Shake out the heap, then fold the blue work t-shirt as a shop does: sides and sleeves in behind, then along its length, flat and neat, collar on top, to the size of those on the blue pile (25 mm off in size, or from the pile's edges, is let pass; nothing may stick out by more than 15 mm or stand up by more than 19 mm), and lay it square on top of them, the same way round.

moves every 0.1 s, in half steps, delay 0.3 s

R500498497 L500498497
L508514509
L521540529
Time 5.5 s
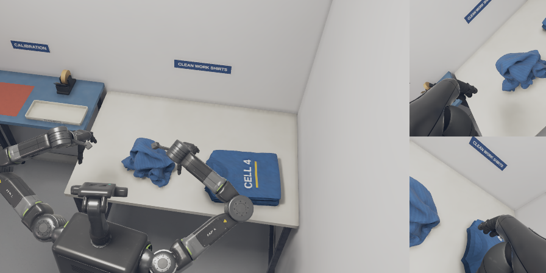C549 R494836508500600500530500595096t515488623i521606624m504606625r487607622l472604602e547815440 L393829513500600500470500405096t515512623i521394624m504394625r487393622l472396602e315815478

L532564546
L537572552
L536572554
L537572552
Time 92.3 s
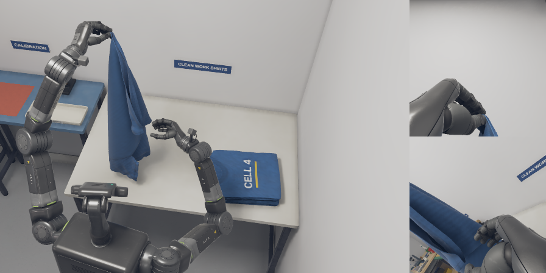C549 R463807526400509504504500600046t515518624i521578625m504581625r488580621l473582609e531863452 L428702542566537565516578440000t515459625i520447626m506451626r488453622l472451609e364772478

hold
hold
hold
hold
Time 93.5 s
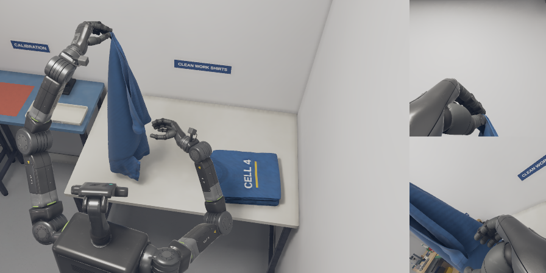C549 R462807526400508502502501600049t515515624i521579625m504579625r488580621l473582609e531863452 L428702542566537565516578440000t515459625i520447626m506451626r488453622l472451609e364772478

R480496514500478503500t500508500i500496500m500497500r500498500l500498500
R480496514500478503500t500500501i500500501m500499500
R479496512499480506500t500505500i500497500m500498500r500499500
R475496505500486503500t500497500i501500500m500499500r500499500l500499500e483486514
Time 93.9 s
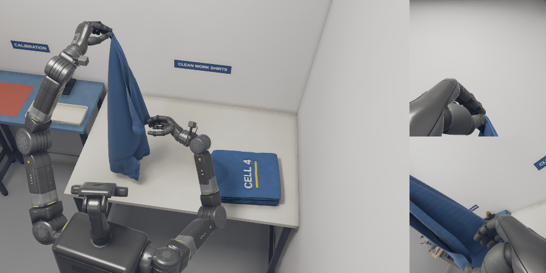C549 R458806529401506486486500599043t515519624i521577625m504577625r488577621l473579609e525861457 L428702542566537565516578440000t515459625i520447626m506451626r488453622l472451609e364772478

R473498496i500499500e498490504
R474498490
R476500489r500499500l500499500
R473498489
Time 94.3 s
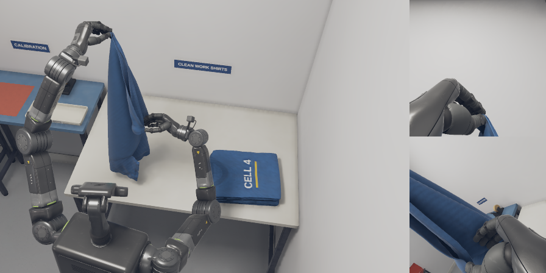C549 R454806531403503475475500597038t515521624i521574625m504575625r488576622l473578609e519859462 L428702542566537565516578440000t515459625i520447626m506451626r488453622l472451609e364772478

R471500490e503498500
R471500490e507494499
R474498490e509492498
R484496493
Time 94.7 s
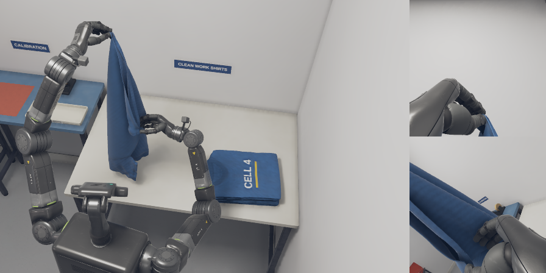C549 R449806529403504475475500597041t515519624i521575626m504575625r488575622l473577609e519858462 L428702542566537565516578440000t515459625i520447626m506451626r488453622l472451609e364771478

L502496496
R500498497
hold
hold
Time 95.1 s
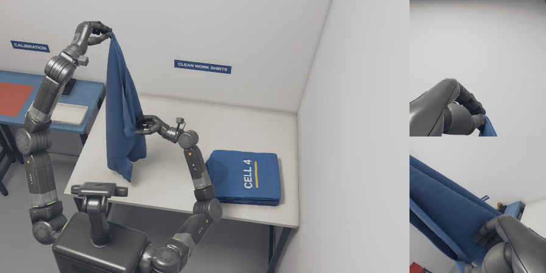C549 R445806528403504475475500597041t515519624i521575626m504575625r488575622l473577609e520857461 L428702542566537565516578440000t515459625i520447626m506451626r488453622l472451609e364771478

hold
hold
hold
hold
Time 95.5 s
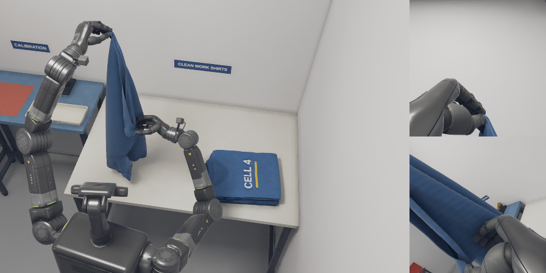C549 R445806528403504475475500597041t515519624i521575626m504575625r488575622l473577609e520857461 L428702542566537565516578440000t515459625i520447626m506451626r488453622l472451609e364771478

hold
hold
hold
hold
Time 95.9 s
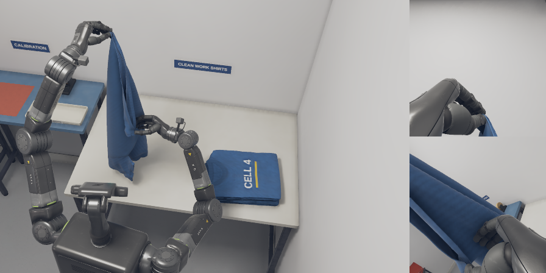C549 R445806528403504475475500597041t515519624i521575626m504575625r488575622l473577609e520857461 L428702542566537565516578440000t515459625i520447626m506451626r488453622l472451609e364771478

hold
hold
hold
hold
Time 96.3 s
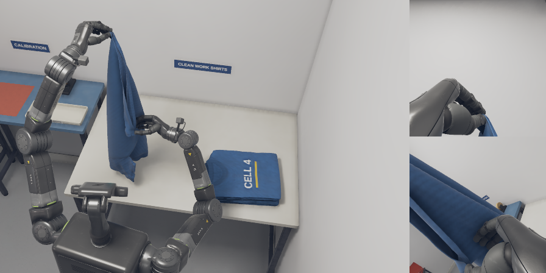C549 R445806528403504475475500597041t515519624i521575626m504575625r488575622l473577609e520857461 L428702542566537565516578440000t515459625i520447626m506451626r488453622l472451609e364771478

hold
hold
hold
hold
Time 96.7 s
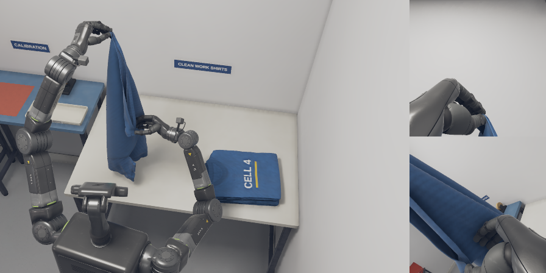C549 R445806528403504475475500597041t515519624i521575626m504575625r488575622l473577609e520857461 L428702542566537565516578440000t515459625i520447626m506451626r488453622l472451609e364771478

hold
R506498495500498500500t500501500i500498500m500499500r500498500l500498500
R512500496500496500500t500505500i500497500r500494500l500494500
R516500495500494500500t501516497i500491498m500496499
R516500495500494500500t502526493i500486497m500493499r500495500l500496500
R517500492501494502500t503528491i500484496m500491498r500497500l500497500
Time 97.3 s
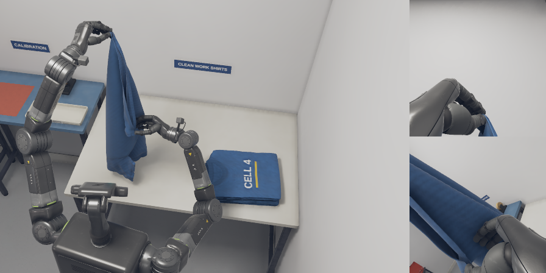C549 R445806528403504475475500597040t515519624i521574626m504575625r488575622l473577609e520857461 L428702542566537565516578440000t515459625i520447626m506451626r488453622l472451609e364771478

R517500492i500488497m500492498r500496500l500496500
R515500493500496500500t501508498m500493499r500495500l500494500
R515498493500494500500t499500501i500496500m500496500r500494500l500494500
Rt499494504i500500501m500499501r500495500l500495500
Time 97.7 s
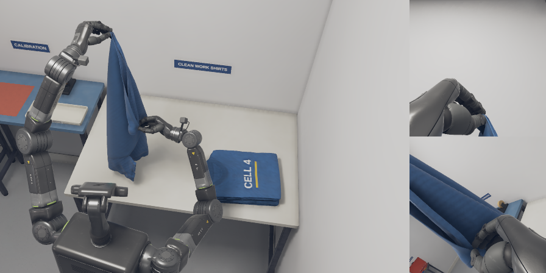C549 R448807527404503471471500596001t517547617i521558622m504566623r488568622l473570609e521857461 L428702542566537565516578440000t515459625i520447626m506451626r488453622l472451609e364771478

Rt499492504m500500501r500495500l500495500
R500498497t498480506i500509502m500505502r500506500l500506500
Rt499484504i500508502r500506500l500506500
R496498495t499488502i500507501r500506500l500506500
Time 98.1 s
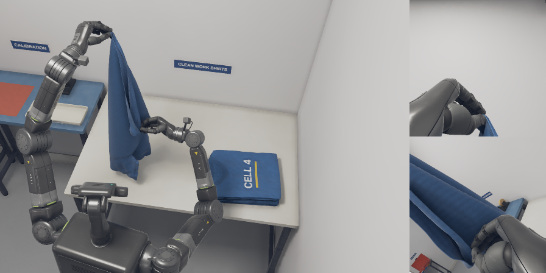C549 R450807526405503468468500595000t516545619i521558623m504562623r488561622l473563609e521858461 L428702542566537565516578440000t515459625i520447626m506451626r488453622l472451609e364771478

R491498492t500496501
R486498489i500501500
R486498489
R486498489i500500501r500499500
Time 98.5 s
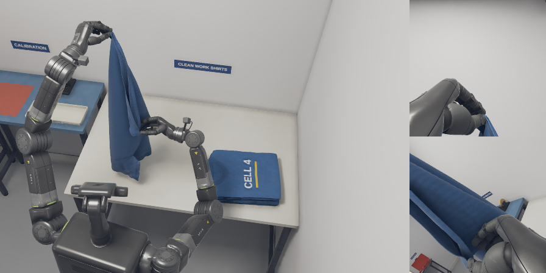C549 R450807526405503468468500595023t515528624i521566625m504566625r488566622l472568609e521858461 L428702542566537565516578440000t515459625i520447626m506451626r488453622l472451609e364771478

R488498489t500501500i500499500m500499500l500499500
R488498489i500499500
R488498489
hold
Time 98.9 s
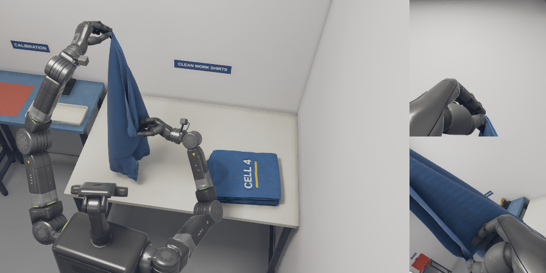C549 R447807525405503468468500595024t515528625i521566626m504566625r488566622l472569609e521858461 L428702542566537565516578440000t515459625i520447626m506451626r488453622l472451609e364771478

R496498495
hold
hold
hold
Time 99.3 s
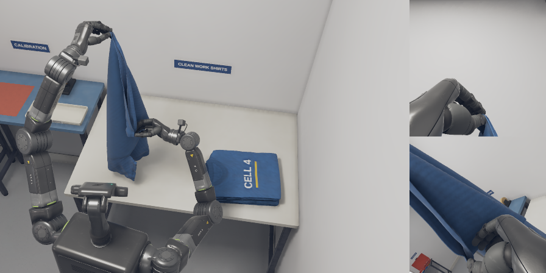C549 R445807523405503468468500595022t515528625i521566625m504565625r488566622l472568609e521859460 L428702542566537565516578440000t515459625i520447626m506451626r488453622l472451609e364771478

hold
hold
hold
hold
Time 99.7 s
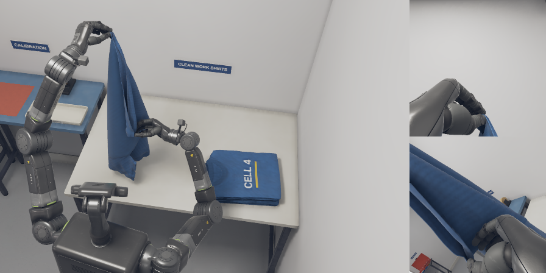C549 R445807523405503468468500595022t515528625i521566625m504565625r488566622l472568609e521859461 L428702542566537565516578440000t515459625i520447626m506451626r488453622l472451609e364771478

hold
hold
hold
hold
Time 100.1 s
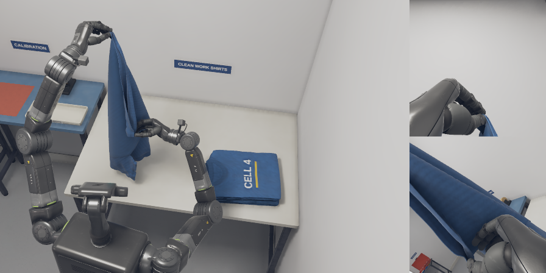C549 R445807523405503468468500595022t515528625i521566625m504565625r488566622l472568609e521859461 L428702542566537565516578440000t515459625i520447626m506451626r488453622l472451609e364771478

hold
hold
hold
hold
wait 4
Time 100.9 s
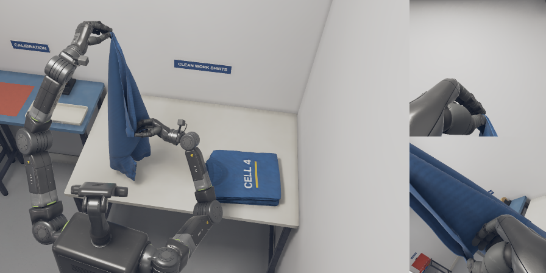C549 R445807523405503468468500595022t515528625i521566625m504565625r488566622l472568609e521859461 L428702542566537565516578440000t515459625i520447626m506451626r488453622l472451609e364771478

hold
hold
hold
hold
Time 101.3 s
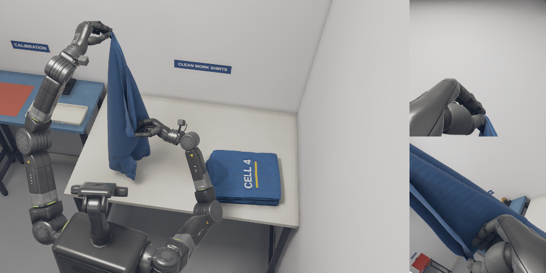C549 R445807523405503468468500595022t515528625i521566625m504565625r488566622l472568609e521859461 L428702542566537565516578440000t515459625i520447626m506451626r488453622l472451609e364771478

hold
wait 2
R501498494500508503500
R499498493499516508500t500499500m500501500r500501500l500501500
R499500493499520511500
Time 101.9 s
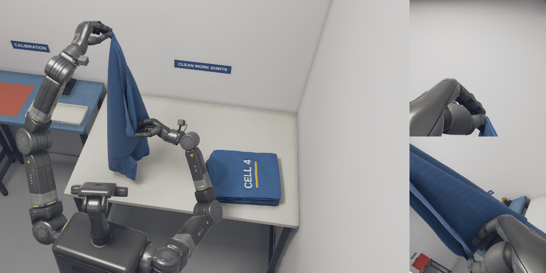C549 R445807523405503468468500595022t515528625i521566625m504565625r488566622l472568609e521859461 L428702542566537565516578440000t515459625i520447626m506451626r488453622l472451609e364771478

R501500494499522511500i500501500
R501500494499522511500
R501500494499522511500t500499500
R499500493499520511500
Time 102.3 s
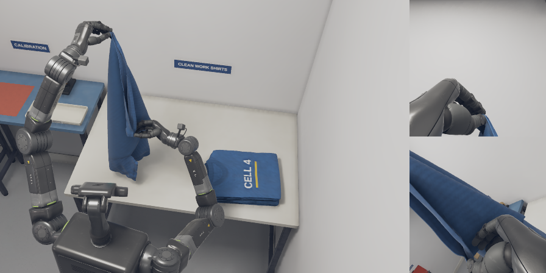C549 R445807523403498477477499597023t515528625i521566625m504566625r488567622l472569609e522862458 L428702542566537565516578440000t515459625i520447626m506451626r488453622l472451609e364771478

R499500493499520511500i500501500m500501500r500501500l500501500
R499500493499520511500
R499498493500520513500l500501500
R498500494502520512500
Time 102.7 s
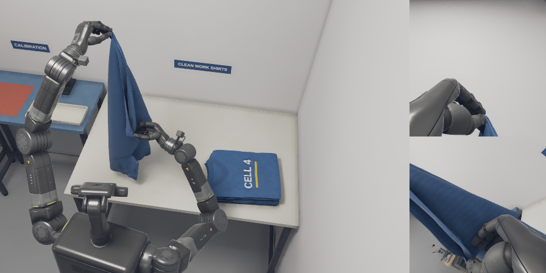C549 R445807523401491491492499600025t515527625i521566625m504566625r488567622l472569609e526866454 L428702542566537565516578440000t515459625i520447626m506451626r488453622l472451609e364771478

R497498493500520510500t500499500m500501500r500501500l500501500
R498500494499522511500
R497498493499520511500
R497500493499514508500
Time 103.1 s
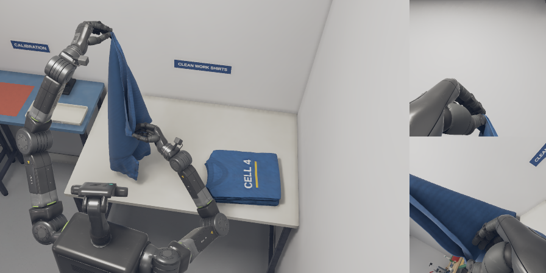C549 R445807523401483505505498600026t515527625i521567625m504567625r488568622l472570609e527869451 L428702542566537565516578440000t515459625i520447626m506451626r488453622l472451609e364771478

R495496494
R496496495
R495498494
R495498494
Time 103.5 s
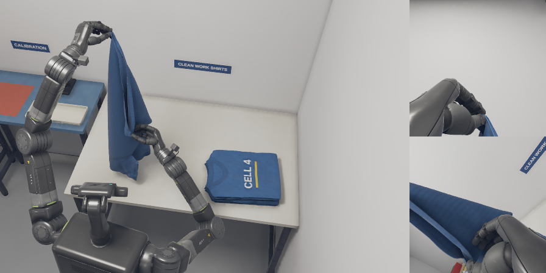C549 R444807522404478516516500599027t515526625i521567625m504568625r488569622l472570609e523875450 L428702542566537565516578440000t515459625i520447626m506451626r488453622l472451609e364771478

R495498494
hold
R499498496
hold
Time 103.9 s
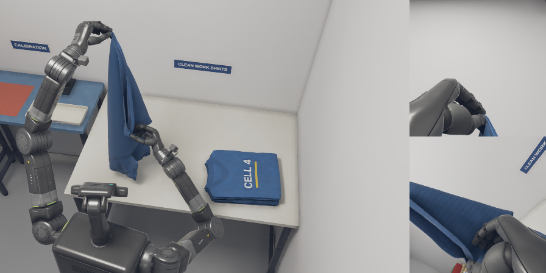C549 R443807522404478516516500599027t515526625i521567625m504568625r488569622l472570609e522876450 L428702542566537565516578440000t515459625i520447626m506451626r488453622l472451609e364771478

hold
R501498494t500497500i500503500m500502500r500502500l500503500
R501498492t500498500l500502500
R501498492t500495500i500505500m500504500r500504500l500504500
R501498492t500498500i500502500m500502500r500502500l500502500
R501498492t500495500i500505500m500505500r500505500l500505500
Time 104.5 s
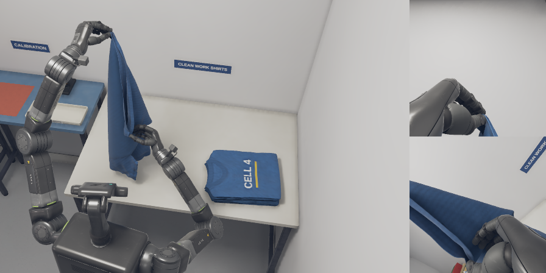C549 R443807521404478516516500599029t515525625i521569625m504569625r488570622l472572609e522876451 L428702542566537565516578440000t515459625i520447626m506451626r488453622l472451609e364771478

R502498490t501498500i500501500m500502500r500502500l500502500
R501498489t501494500i500505500m500506500r500505500l500505500
Rt500498500i500501500m500501500r500501500l500501500
R501498492t500494500i500506500m500506500r500506500l500506500
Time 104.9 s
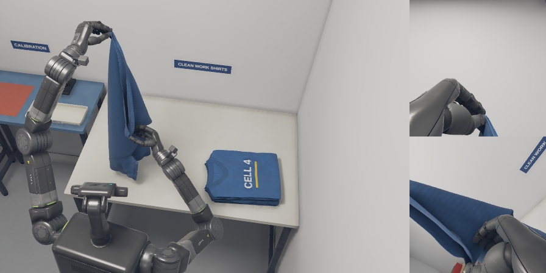C549 R443807520404478516516500599036t514521625i521572625m504572625r488573622l472575609e522876450 L428702542566537565516578440000t515459625i520447626m506451626r488453622l472451609e364771478

R501498492m500504500
R498498491
R494496492
R489496493
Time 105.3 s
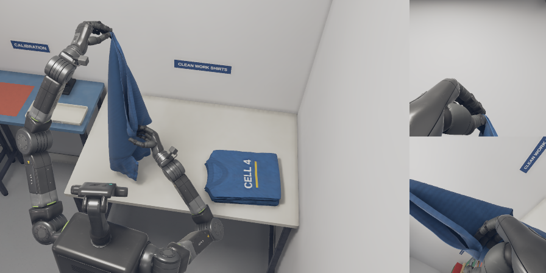C549 R443807519404478516516500599047t515516625i521578625m504578625r488578622l472581609e522877450 L428702542566537565516578440000t515459625i520447626m506451626r488453622l472451609e364771478

R489496493
R491496495
R491496495
hold
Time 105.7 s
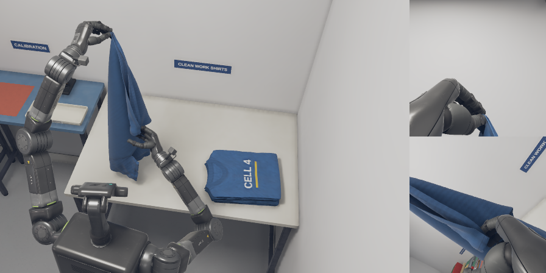C549 R442807518404478516517500599052t515513625i521580625m504580625r488581622l472583609e522877450 L428702542566537565516578440000t515459625i520447626m506451626r488453622l472451609e364771478

hold
hold
hold
hold
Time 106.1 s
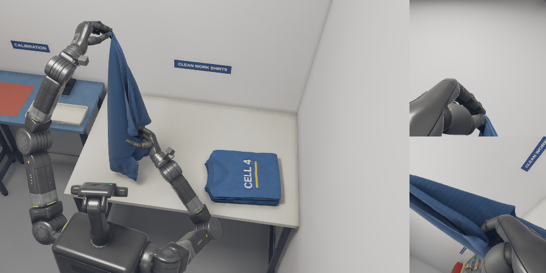C549 R440807518404478516516500599052t515513625i521580625m504580625r488581622l472583609e520877451 L428702542566537565516578440000t515459625i520447626m506451626r488453622l472451609e364771478

hold
hold
hold
hold
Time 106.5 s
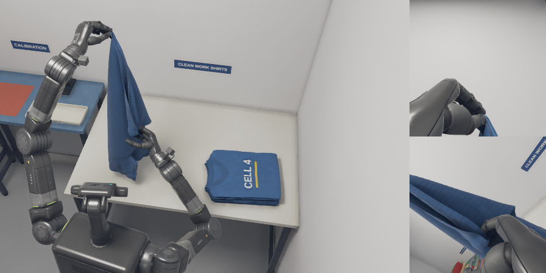C549 R440807518404478516516500599052t515513625i521580625m504580625r488581622l472583609e520877451 L428702542566537565516578440000t515459625i520447626m506451626r488453622l472451609e364771478

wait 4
R502496499t500503500i500499500m500499500r500495500l500495500
R501496502t500509499i500496500m500498500r500494500l500494500
R503498503t500505500i500495500m500495500r500496500l500496500
R501498504t500508499m500497500r500496500l500497500
Rt500501500
R501496502t500503500i500495500m500495500r500495500l500495500
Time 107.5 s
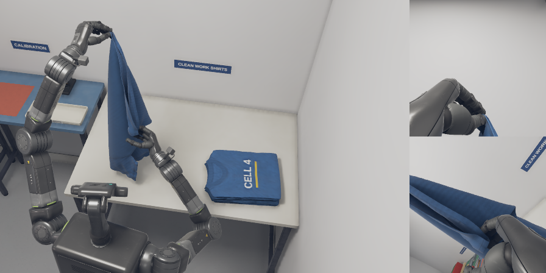C549 R441807518404478516516500599048t515516625i521579625m504579625r488577622l472579609e520877451 L428702542566537565516578440000t515459625i520447626m506451626r488453622l472451609e364771478

R503498503t500502500i500495500
R501498504t500503500i500495500m500495500r500495500l500495500
R501498504t500503500i500495500m500495500l500496500
R500498503t500503500i500495500m500495500r500495500l500495500
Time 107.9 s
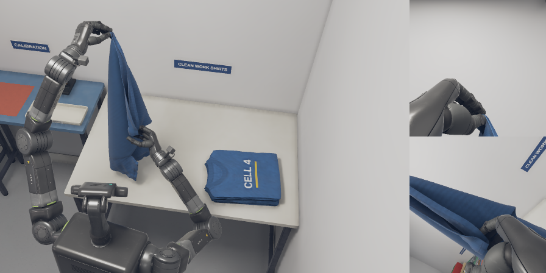C549 R441807519404478516516500599036t515522624i521573625m504574625r488572622l472574609e520877451 L428702542566537565516578440000t515459625i520447626m506451626r488453622l472451609e364771478

R503498503t500503500i500495500m500495500
R503498503t500504500i500495500m500495500r500495500l500495500
R503498503t500504500i500496500m500495500
R503498503t500504500i500495500m500495500r500495500l500495500
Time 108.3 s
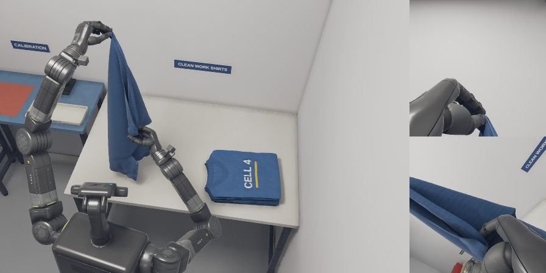C549 R441807520404478516516500599026t515526624i521567625m504568625r488567622l472568609e520876451 L428702542566537565516578440000t515459625i520447626m506451626r488453622l472451609e364771478

R503498503t500504500i500496500m500495500
R503498503t500504500i500495500m500495500r500495500l500495500
R500498503t500504500i500496500m500496500
R500498503t500504500
